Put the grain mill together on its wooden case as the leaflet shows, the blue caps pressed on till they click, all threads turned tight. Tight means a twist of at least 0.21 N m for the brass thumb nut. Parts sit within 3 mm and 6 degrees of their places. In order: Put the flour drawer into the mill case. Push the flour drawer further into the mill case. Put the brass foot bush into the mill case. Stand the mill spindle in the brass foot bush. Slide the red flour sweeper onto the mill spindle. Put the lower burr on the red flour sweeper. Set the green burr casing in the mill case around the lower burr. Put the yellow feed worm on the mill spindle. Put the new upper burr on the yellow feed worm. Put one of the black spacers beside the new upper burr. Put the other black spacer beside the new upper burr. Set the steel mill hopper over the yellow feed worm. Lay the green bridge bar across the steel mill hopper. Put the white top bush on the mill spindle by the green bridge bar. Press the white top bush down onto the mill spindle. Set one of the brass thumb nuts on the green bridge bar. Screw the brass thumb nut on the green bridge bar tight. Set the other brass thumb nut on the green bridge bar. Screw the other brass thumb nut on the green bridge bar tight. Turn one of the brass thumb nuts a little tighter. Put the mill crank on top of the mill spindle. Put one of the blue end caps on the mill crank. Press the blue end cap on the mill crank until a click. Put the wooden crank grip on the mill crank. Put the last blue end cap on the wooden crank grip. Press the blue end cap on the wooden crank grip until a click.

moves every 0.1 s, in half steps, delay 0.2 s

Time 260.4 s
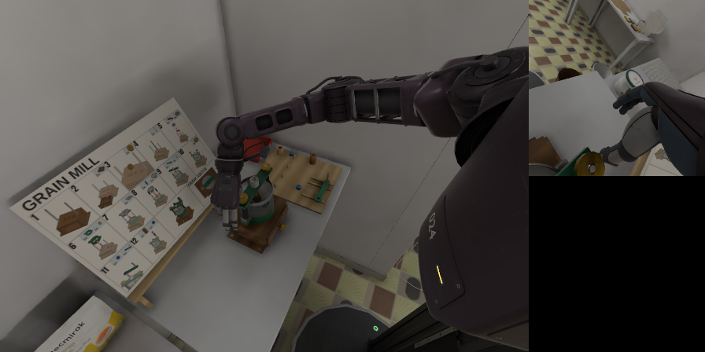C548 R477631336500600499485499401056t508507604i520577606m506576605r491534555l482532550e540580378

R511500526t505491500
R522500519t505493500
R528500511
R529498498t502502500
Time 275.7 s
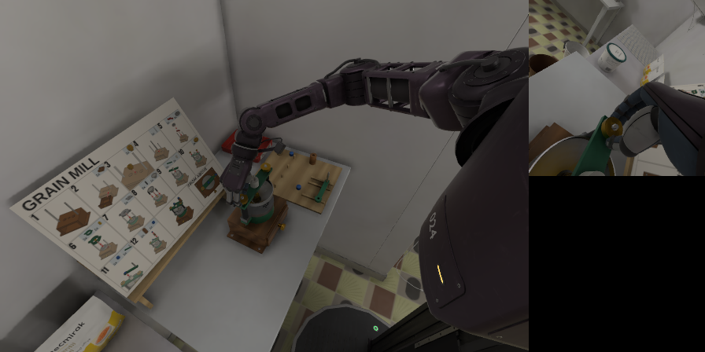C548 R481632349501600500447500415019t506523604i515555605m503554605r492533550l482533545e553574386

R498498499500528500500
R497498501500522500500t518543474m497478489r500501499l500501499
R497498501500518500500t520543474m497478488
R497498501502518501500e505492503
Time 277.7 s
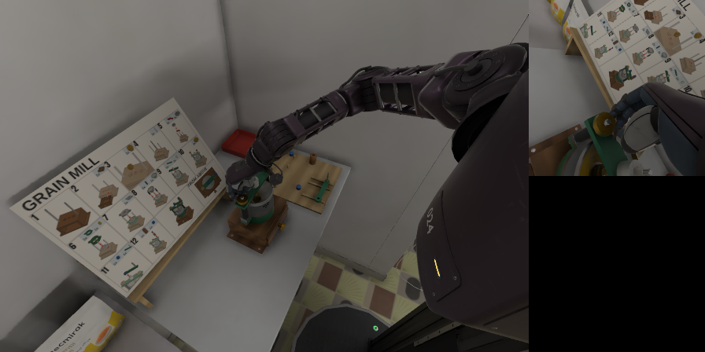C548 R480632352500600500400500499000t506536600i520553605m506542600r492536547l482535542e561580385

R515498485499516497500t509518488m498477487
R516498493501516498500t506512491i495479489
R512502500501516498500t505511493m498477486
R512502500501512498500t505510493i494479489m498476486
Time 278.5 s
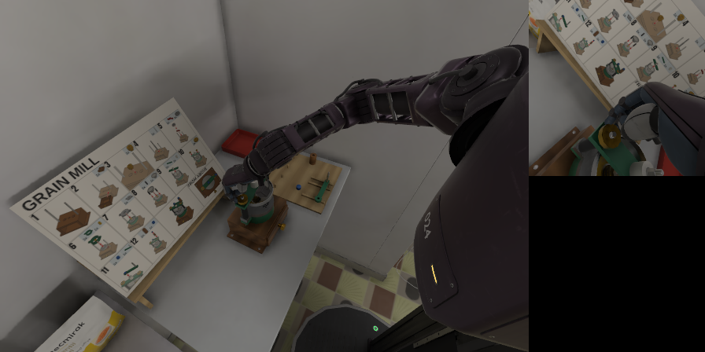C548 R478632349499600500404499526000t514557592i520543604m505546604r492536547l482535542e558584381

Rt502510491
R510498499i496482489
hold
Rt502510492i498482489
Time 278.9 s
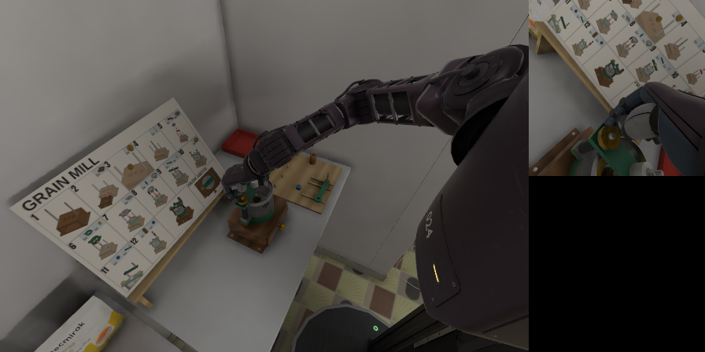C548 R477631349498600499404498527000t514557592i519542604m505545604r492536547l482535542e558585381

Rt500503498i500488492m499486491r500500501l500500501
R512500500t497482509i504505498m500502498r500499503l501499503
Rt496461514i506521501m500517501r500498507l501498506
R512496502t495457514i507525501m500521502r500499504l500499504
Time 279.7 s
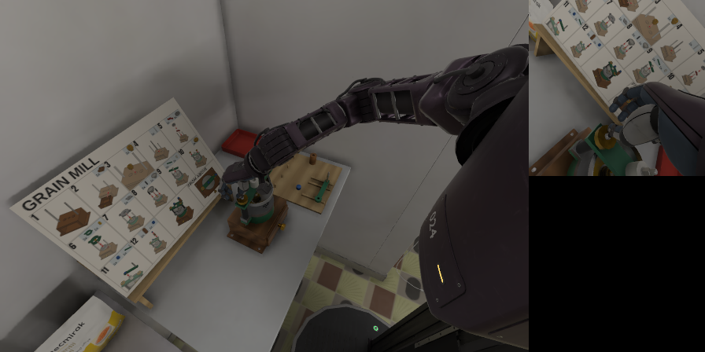C548 R478629349497600500404497527015t511538602i525567603m504565605r492534552l482533547e558584381

R515496494t502459500i498498501r500500502
R517494494t502462500l500500501
Rt502466499i498499500
Rt500501500i499499500
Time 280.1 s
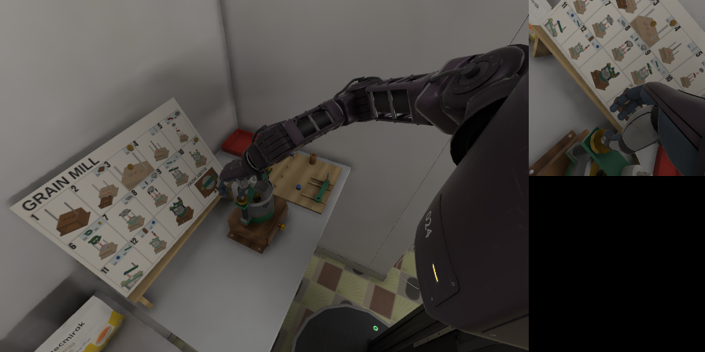C548 R478628349498600499404498527039t513515604i522567604m505566605r492534555l483532549e558584382

Rt498515502m500499500
Rt498517502i499499501
Rt500511500
hold
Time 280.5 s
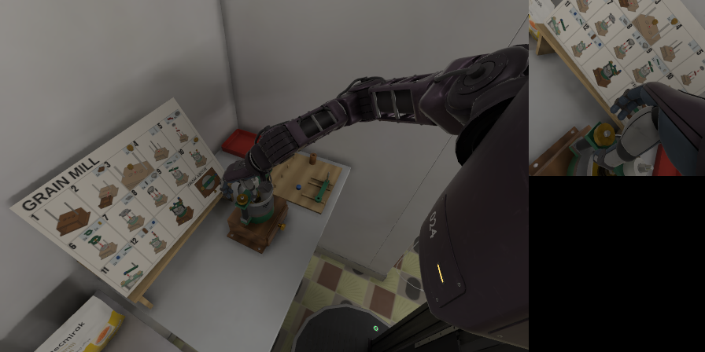C548 R479628349499600500404499527046t512506605i521565604m505565605r492534555l482532550e558584382

hold
R500498496
hold
hold
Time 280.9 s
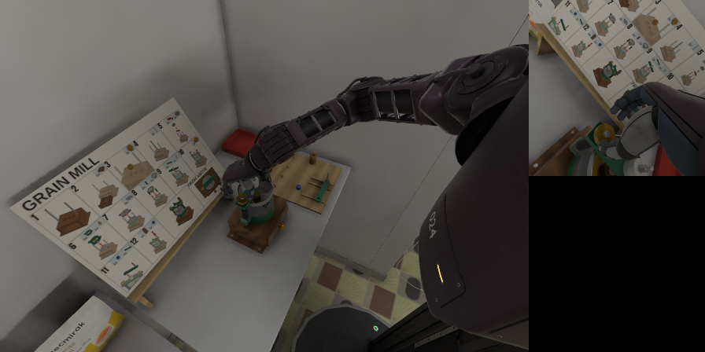C548 R479628349499600500404499526038t513514604i520565605m505565605r492534555l482532550e558584382

hold
R507500499501458498500i500499500
R512502500502414496500t500508499i499495499m500496499r500500499l500501499
R511500501501392498500t500502500i500498500m500499500r500499500l500501500
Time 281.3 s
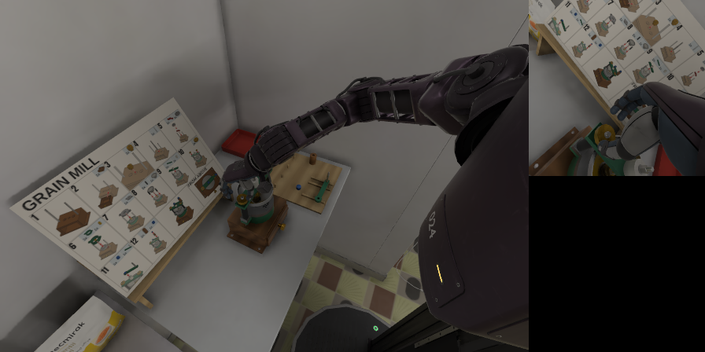C548 R479628348499600500403499525038t513514604i520565605m505565605r492534555l482532550e558584382

R507500499500390500500t500510499i499495500m500495499r500500499l500500499e497442526
R500498500499394502500t500497501i500501501m500501501r500500501l500500501
R496498500499394502500
R496498498500394500500
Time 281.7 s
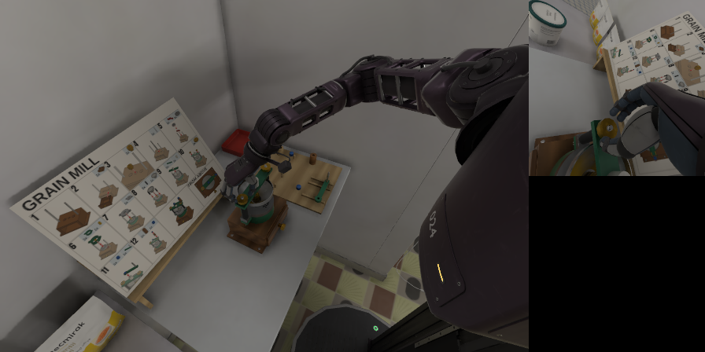C548 R481629349501600501410501456028t513520604i520561605m505561605r492534555l482533549e560574387

R497498496500390500500t500498500
R500498496498388499500e427504476
R500498496497394501500e418490475
R500496496499426502500
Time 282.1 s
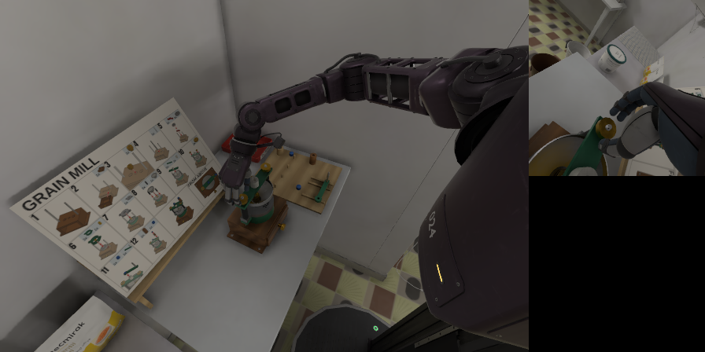C548 R480629349500600501461501408034t513516605i520562606m505563606r492534556l482533550e551572386

R500496496502466501500
hold
hold
hold
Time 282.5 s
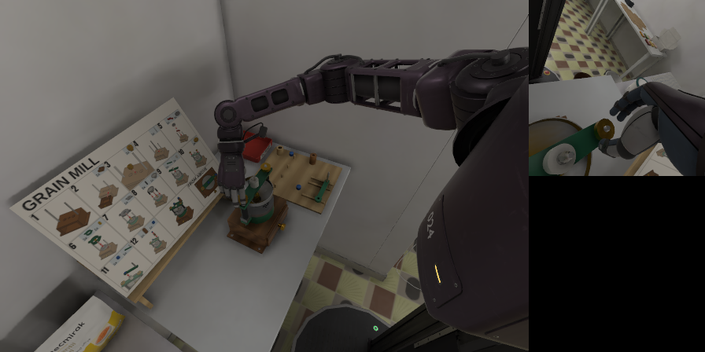C548 R480628349499600500503500400034t513516605i520563606m505563606r492534556l482533550e540571382

R501506498e497496501
R501512498e497494501
R503516499498500499500e496496500
R503514499e498498499
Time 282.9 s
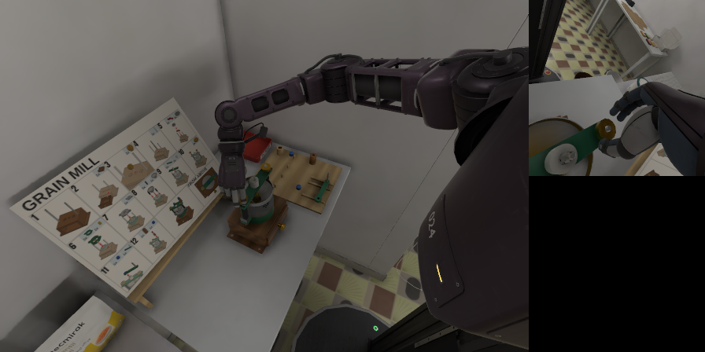C548 R480629349500600500503500400034t513516605i520563606m505563606r492534556l482533550e540570382

R503508499e496498500
hold
hold
R502500496
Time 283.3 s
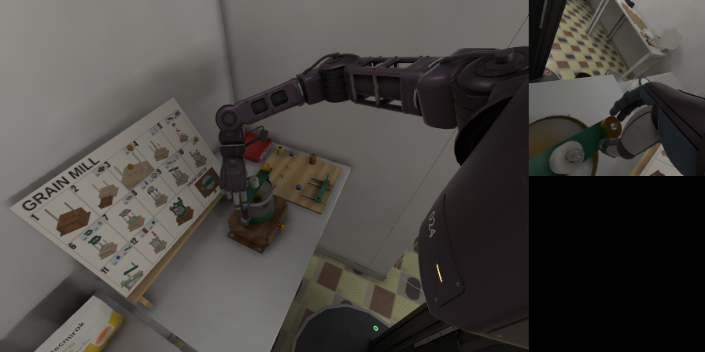C548 R481631349500600499503499400034t513516605i520563606m505563606r492534556l482533550e539570382

hold
Rt500505500i500493500m500494500
R500502496
Rt500505500i500493500m500494500
Rt500505500i500493500m500494500
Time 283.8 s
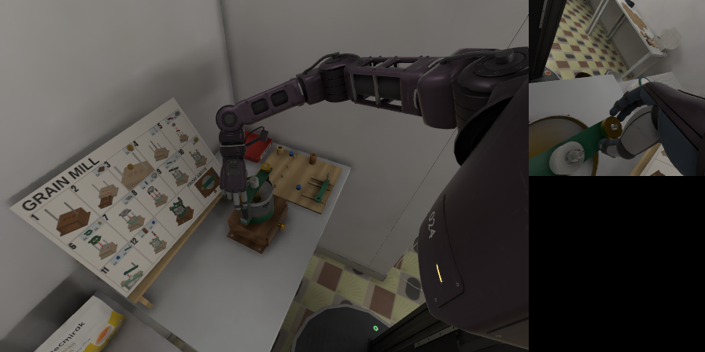C548 R481632349500600500503500400033t513516605i520561606m505562606r492534556l482533550e539569382

Rt499500500i500498500m500494500
Rt500502499i500496499m500499499
Rt501520494i498489496m500492496r500500498l500500499
Rt504536485i497481493m500485492l500500498
Rt505541480i497478491m499481491r500500497l501500498
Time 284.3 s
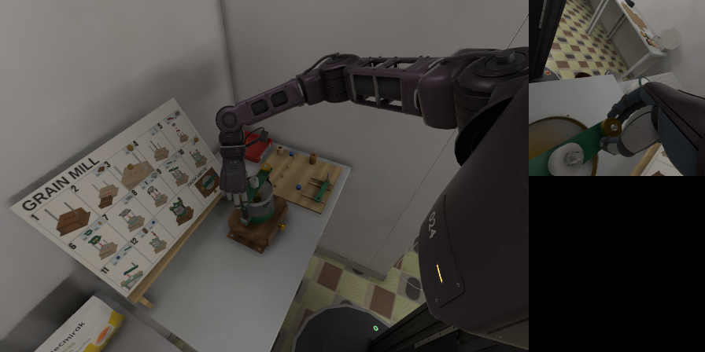C548 R481632348500600499503499400024t513518605i520555606m505555606r492534556l482533550e539570382

Rt504541479i497477490m499480490l501500498
R501498498501508498500t504542476i495476489m500479489r500500498l501500498
R499498497500520500500r500500498
R495498497502536501500r500500498l500500498
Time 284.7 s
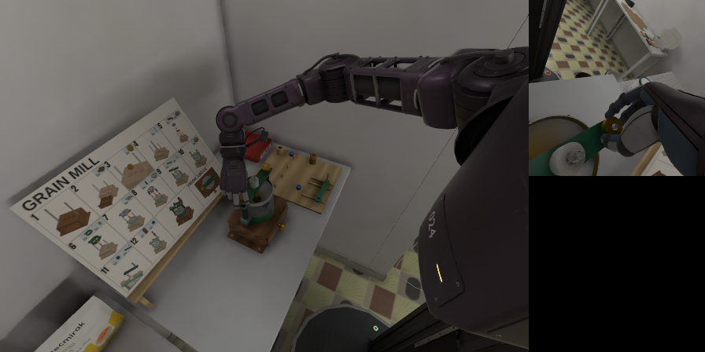C548 R481632349500600499503499400018t514522604i524552605m501554605r492534553l482533548e539570382

R495498497502548501500m501478488r500500498l500500498
R496498498502554501500
R494498499499554502500t508541476r499500498l500500498
R492498498499548502500
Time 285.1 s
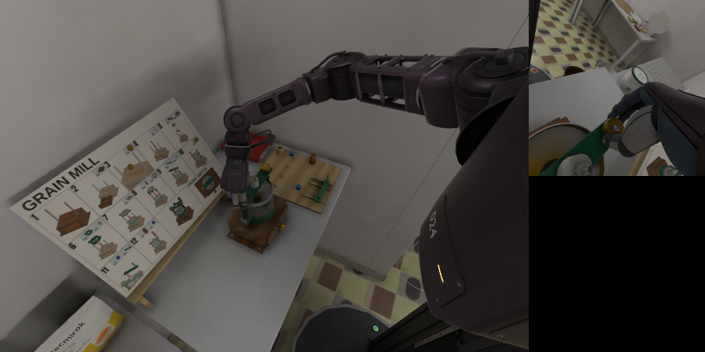C548 R481632349501600500482500402019t510523604i519552605m504556605r492534551l482533546e544569384

R491498500499536502500
R490498501500526500500t516541476i498481491m500475487r500501498l500501499
R489498503502522501500
R489498503502522501500
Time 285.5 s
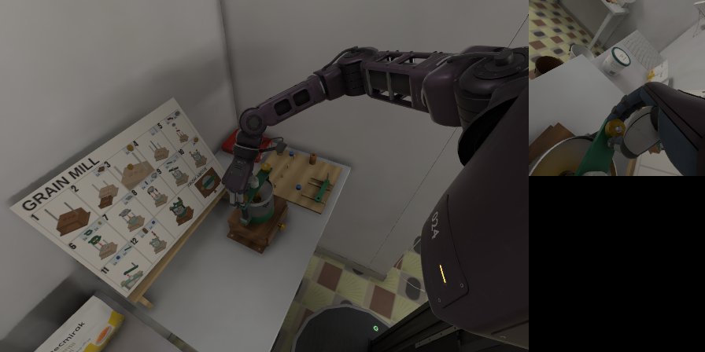C548 R482632348501600500456500410017t504523603i519550605m504557605r491534549l482533544e550568387

R488498505501522503500t519542475r500501499l500501499
R487498507501522503500
R487498507501520503500
R489498508502520501500
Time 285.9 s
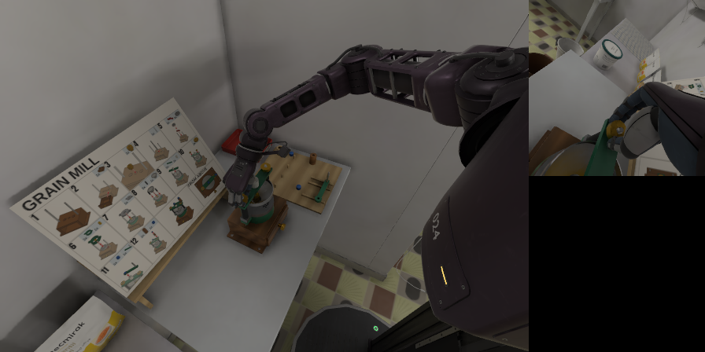C548 R482632347501600499443500418018t504522603i516550605m503556605r492535547l482534543e552568388

R490498506500520500500
R496502500500498500500
hold
hold
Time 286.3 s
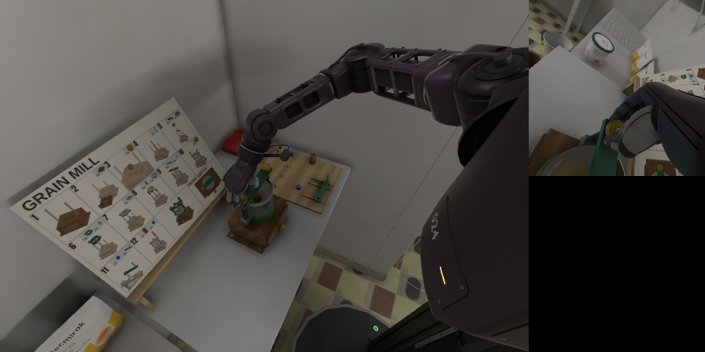C548 R482632347501600500435500424018t510522604i516551605m503556605r492535547l482535543e554567388

Rt511542475m502478488r500501500
hold
R496500503500504500500
R493500505500512500500
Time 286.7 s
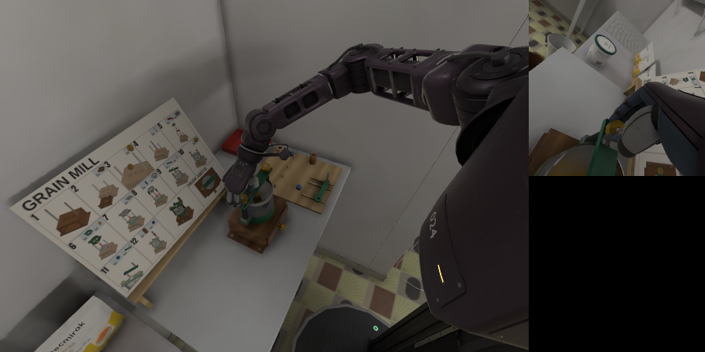C548 R482632347500600499438500422018t512522604i515551605m502555605r492535547l482535543e553568388

R488500509500520500500
R489500512500520500500
R498500499500496500500
Rt500533479i501480490m503479489
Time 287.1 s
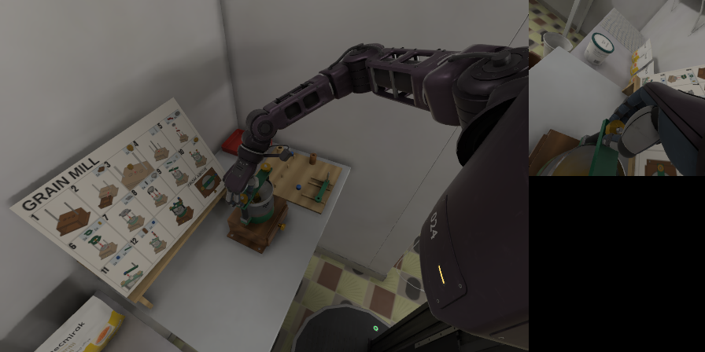C548 R482632347501600499434500425018t511522604i515551605m501555605r492536547l482535543e553567388

Rt496510495i501480491m503480490
Rt495507498
Rt494509496i498481491m499482491
Rt493511493i497480490m500480489
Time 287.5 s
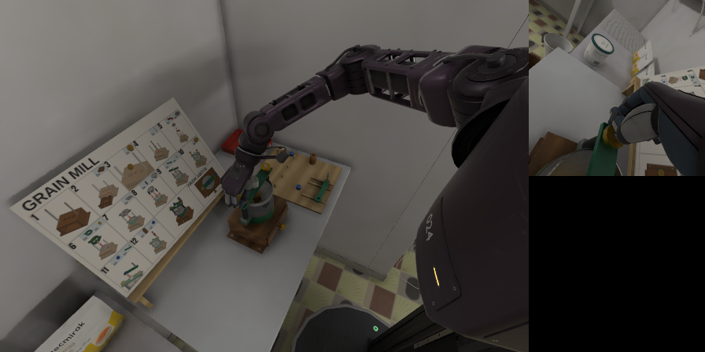C548 R480633346501600498436499423000t525552591i517545603m505548602r492536547l482535543e553568388

Rt492508495i497482491m500481490r500501499l500501499
Rt491502500i497486494m500485493r500501498
R511502508t493499502i498490495m500488494r500500499l500500499
Rt491486508i499504499m501499498r500498502l500500502
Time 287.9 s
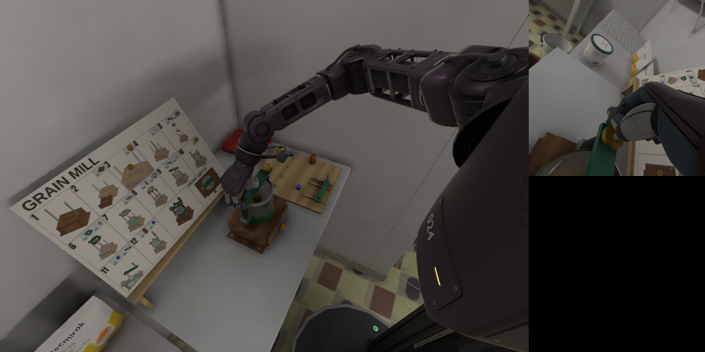C548 R480632346500600498435499424000t527552593i518544604m504547604r492536547l482535543e553568388

Rt489470511i499519501m501511500r500499505l501499505
Rt490462510i500521501m500516500r500498507l501497508
R504500505t491468506i500520501m500514500
R502500505t489471503i500510500l501498503
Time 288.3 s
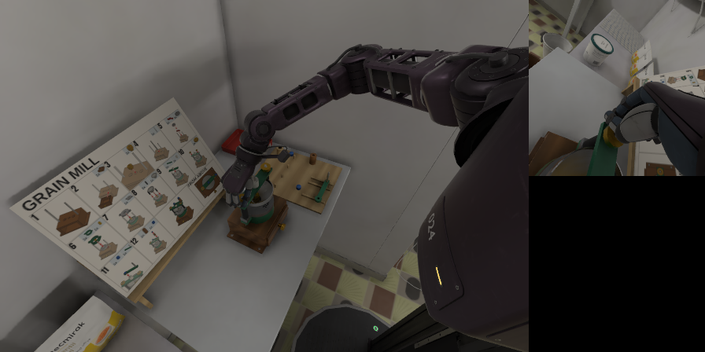C548 R481632346500600499435499424000t526547596i518545603m505550605r492535547l481535543e553568388

R498494499t493491500m500502500r500500502l500500501
R499488497t493498499i501500500
R500484496t497503499r500500502
R502486496t500503500i500499501
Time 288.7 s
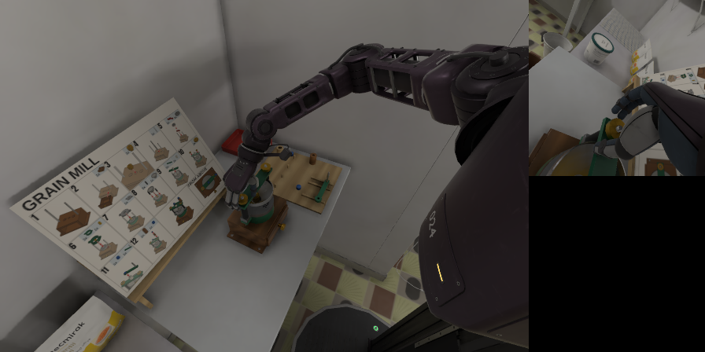C548 R482632348501600499435500424045t515509605i519567604m505566605r492534553l482532549e554567388

R502490496t501503500
Ri500499500
hold
Rt500501500i501499500
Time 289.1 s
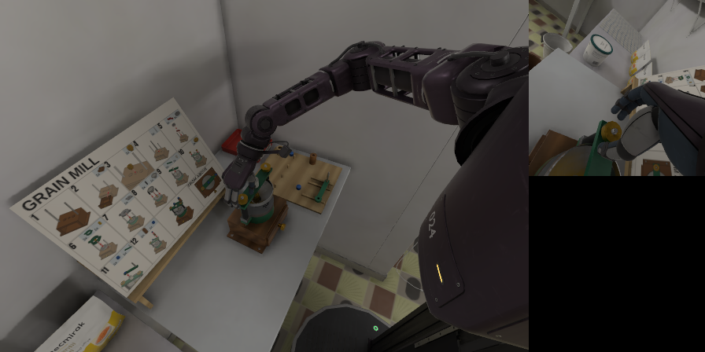C548 R482630348501600499435500424041t512512605i519566605m505565605r492534555l482533550e554566389

hold
R499498497500496500500i500500501
R496496503502478501500t501509499i500496500m500496499r500500499
R492492507504460502500t500501500i500499500m501500500r499500500
R493492505502464501500t501512498i500494499m500494499r500500499l500500499
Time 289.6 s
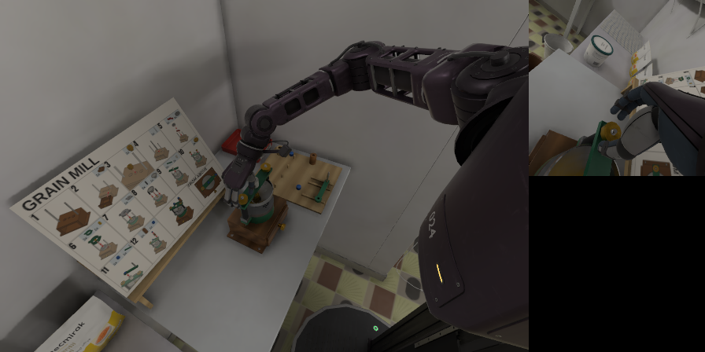C548 R482629348501600499437500423039t512514605i520565606m505565605r492534555l482533550e554566389

Rt500498500i500501500m500500501r500500501l500500501
Ri500501500
Rl500500501
Rm500501500
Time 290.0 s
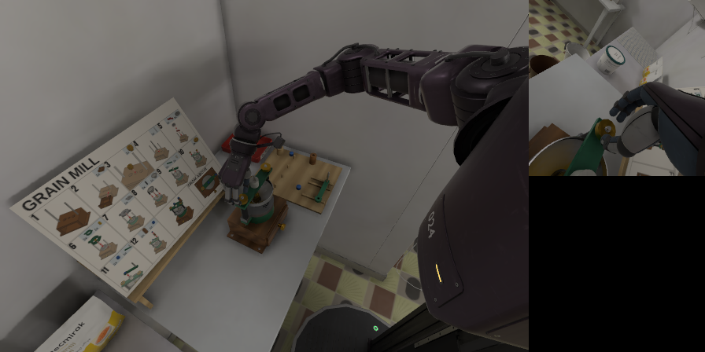C548 R480628349500600500452500412029t513520604i520562605m505561605r492534555l482533550e550567387

hold
Rt500499500
hold
R501500498
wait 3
R501504498
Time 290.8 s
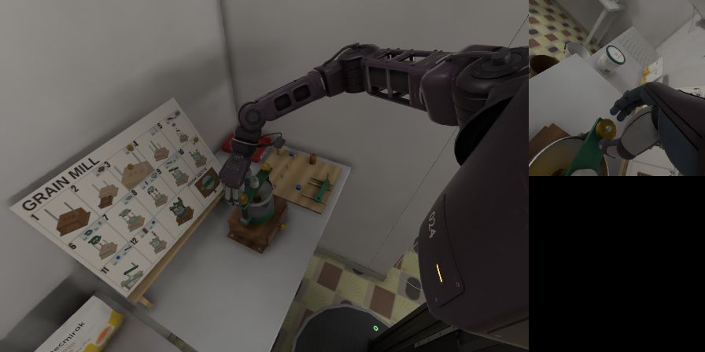C548 R480629349500600500452500412035t513516604i520563605m505563605r492534556l482533550e550567387

R501510498
R499514497
R499514497501500503500
hold
hold
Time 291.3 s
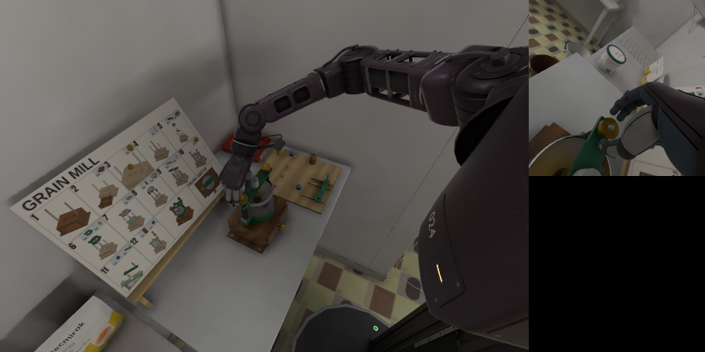C548 R481630349500600500452500412035t513516604i520563605m505563605r492534556l482533550e550568387

hold
R502502496t500505500i500495500m500495500
hold
R502502496i500495500m500495500
Rt500504500i500495500m500495500
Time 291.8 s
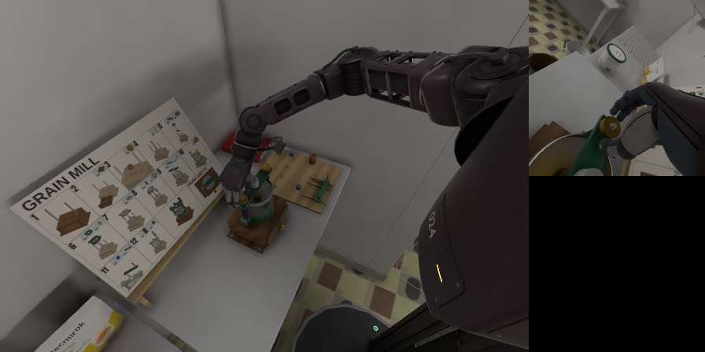C548 R480631349499600500452500412033t513516604i520563605m505562605r492534556l482533550e550569387

Rt500499500i500495500m500495500
Ri500497500m500500499
Rt501517496i499493498m500492497r500500499l501500499
Rt504535486i498485495m499485493r500500497l501500498
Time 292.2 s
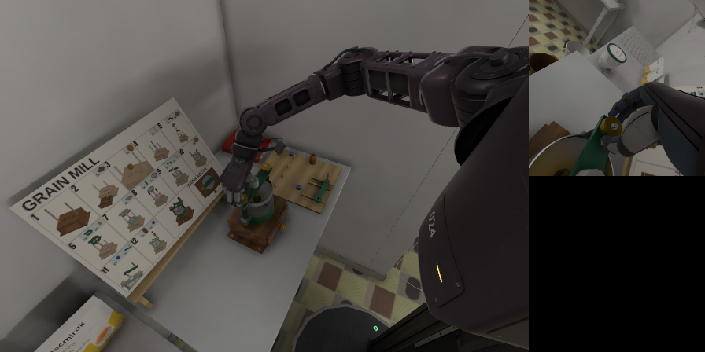C548 R481632349499600500452500412024t513520605i520557606m505557606r492534556l482533550e550569387

R501500498t506544476i497478490m499478489
R499500497500502500500t505541476i497478490m499478488l501500498
R499500497500514500500t505541476i496476490m500476488r500500498l501500498
R499498497500528500500t505541476i494478491r500500498
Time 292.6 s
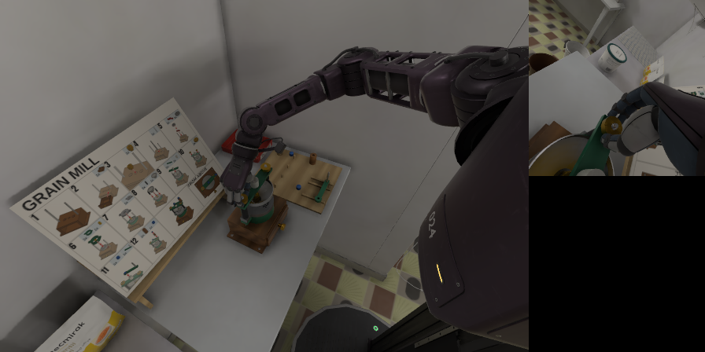C548 R481632349499600500452500412020t513523604i521555605m504556605r492534554l482533549e550569387

R499500497500542500500r500500498l500500498
R495500502500552500500
R494500503500554500500t511542475i501477490m501475487r500500498l500500498
R493500505500550500500
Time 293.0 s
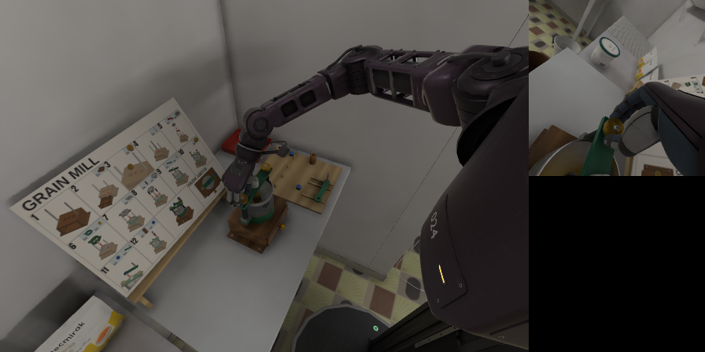C548 R481632348500600500443500418019t509523604i516555605m503556605r492534552l483533547e553568388

R492498507501538503500
R491498509501526503500t518542475i500481491r500501498l500501499e507494504
R492498510502520501500
R497502501500494500500e500500500
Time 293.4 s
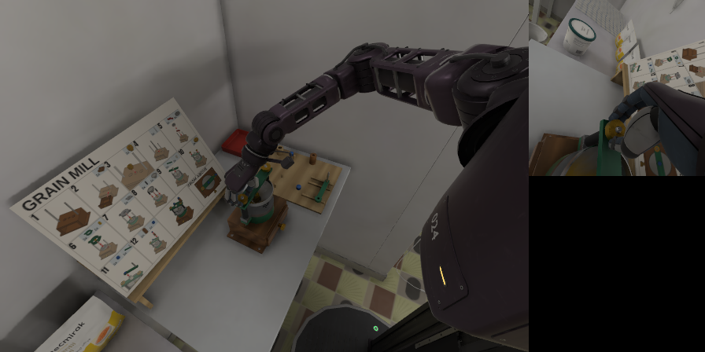C548 R482632347500600500420500441018t502523603i517551604m504557605r492534550l483533545e556568389

Rt521543475i499483493m500473486r499501499l500501499e499506497
hold
R498500499501502498500t521543474
hold
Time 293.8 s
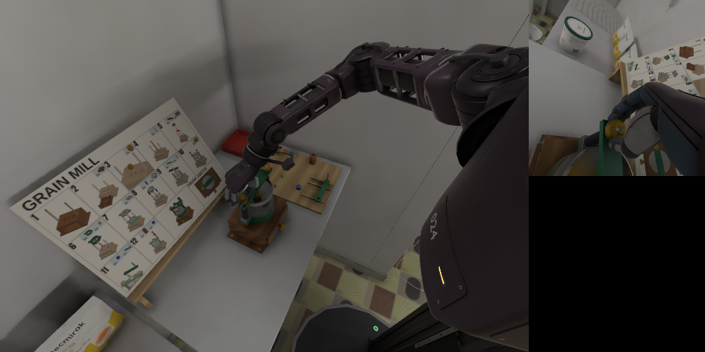C548 R482632347499600499418499442017t503523603i519550604m504557605r492535548l482534544e557567389

R498502499501506498500i495485492m500473485r500501499l500501499
R496502503500516500500t519544473
R496500503500522500500i494483491m501475486
R497500501500524500500t518542473i493481490
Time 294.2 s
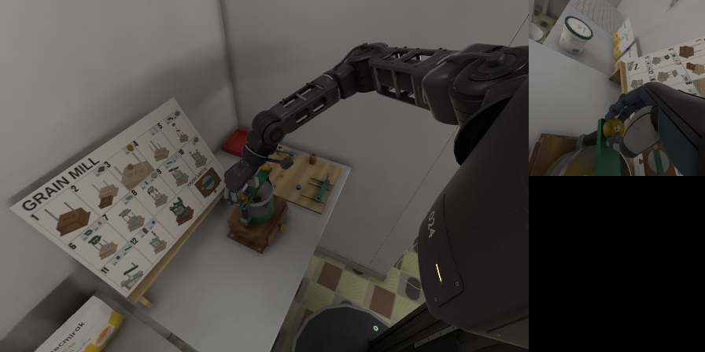C548 R481632348500600500418500443017t506523603i523550604m504556605r491535547l482535543e557568389

R496500500500524500500
R496500498500526500500i490479489
R498500499500500500500
Ri495478490
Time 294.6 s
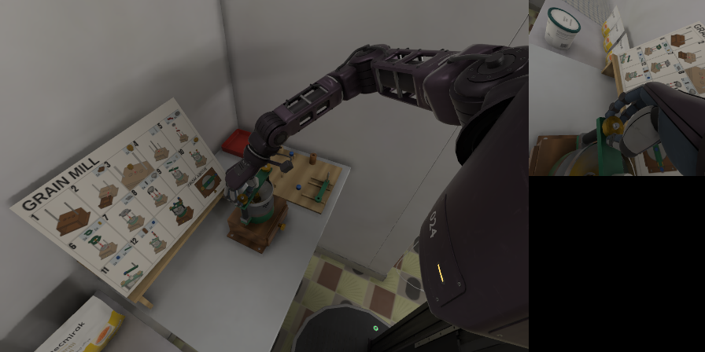C548 R481632348500600499411499455016t506525603i522552605m502556605r491536547l482536543e558569389

hold
Ri494478489
hold
Rt518540477i494477488m503475487
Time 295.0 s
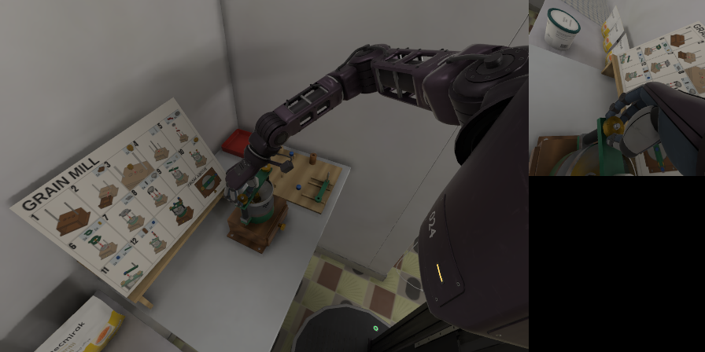C548 R481632348500600499411499454016t506525603i523552605m502556605r491536547l482536543e558568389

Rt510519494i498490496m502488496
R497502501t501500500i501500500m501500500
Rt501498500i501503500m501502500
R498500499t501496499i501505500m500504499
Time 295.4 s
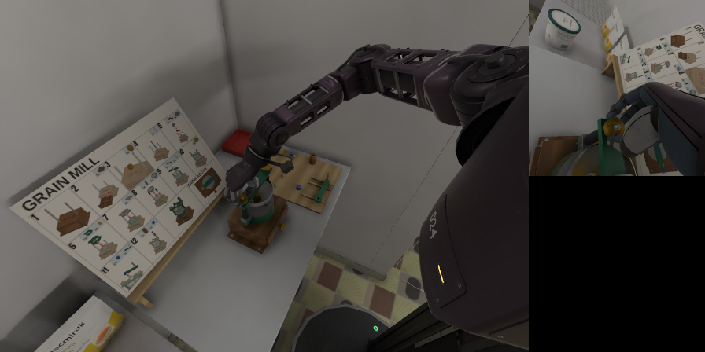C548 R481632348500600499411499454017t506524603i522552605m501556605r491536547l482536543e558568389

Rt504490500i500511500m501510499r500500501l500499501
R498496499t506490501i499511500m502511500r500498505l501498503
R499478497t505494501i497508500m503504500r500499504l501498505
R501452498t503499501i497502500m502498500l500499503
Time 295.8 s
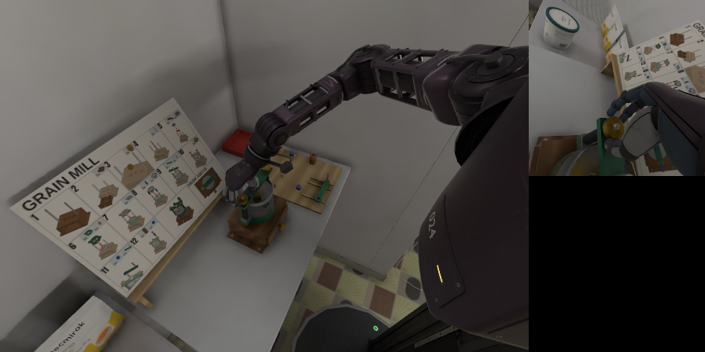C548 R481632348500600499411499455027t507519603i524558605m502562605r491536547l482535543e558568389

R507434508r500498503
R516430525t501502500m501497500r500498503l500500501
R528450552t501501500
R544474579l500500501
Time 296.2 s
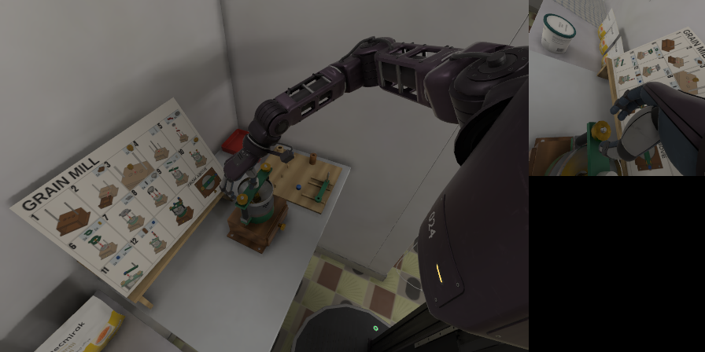C548 R482623350500600499411499455038t511514604i520564605m504565605r492533552l482533547e559565390

R553494600r500501501l500500501
R555498603l500500501
R545504584501490498500r500501501l501500501
R531510556501476498500l501500501
